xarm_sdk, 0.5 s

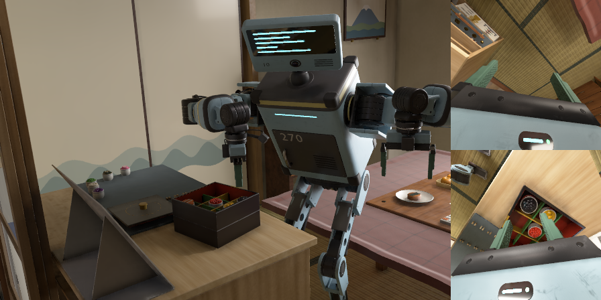R 544 -4 157, 0 -1 -100, 79 62 -1, 59. L 355 446 188, 0 0 -100, -25 97 0, 110. Base. Camera 1615 773 613, -77 -59 -26, -59 80 -6
right.set_servo_cartesian([544.1, -4.5, 157.1, -179.7, 0.1, 128.0])
right.set_gripper_position(452)
left.set_servo_cartesian([354.6, 446.4, 187.8, 179.9, 0.2, -165.6])
left.set_gripper_position(850)
base.move(0.0, 0.0, 0.0)

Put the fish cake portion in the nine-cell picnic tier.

right.set_servo_cartesian([517.8, -117.5, 162.0, -179.6, -0.3, 123.7])
left.set_servo_cartesian([354.8, 445.7, 188.2, 179.8, 0.2, -165.7])
base.move(0.1, -0.1, 0.0)
